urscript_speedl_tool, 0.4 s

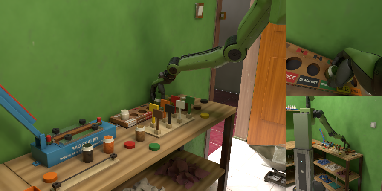R 82 463 1379, 0 100 0, -56 0 83, 50, tips 15 14 124, 24 79 125, 6 79 125, -10 40 64. Base. Camera 1320, 0 30 95, 100 -1 0

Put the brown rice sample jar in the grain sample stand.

speedl(in_tool([0.035, -0.029, -0.080, -0.04, 0.00, -0.03]), a=5)
rq_move(123)
set_thumb([0.000, 0.000, 0.000])
set_index([0.000, 0.000, 0.000])
set_middle([0.000, 0.000, 0.000])
set_ring([0.000, 0.002, 0.003])
set_base([0.000, 0.000, 0.000])
